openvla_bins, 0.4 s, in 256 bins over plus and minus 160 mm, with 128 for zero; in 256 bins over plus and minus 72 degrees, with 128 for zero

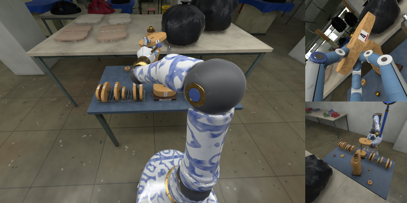R -13 -303 628, 18 -78 60, 27 63 73, 10, tips 0 -22 147, 6 6 143, -7 6 143. Base. Head -7 49. Camera 644, 0 -66 -75

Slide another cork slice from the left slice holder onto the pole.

169 136 94 135 136 166 0 128 128 128 128 128 128 128 128 128 128 128 128 128 128
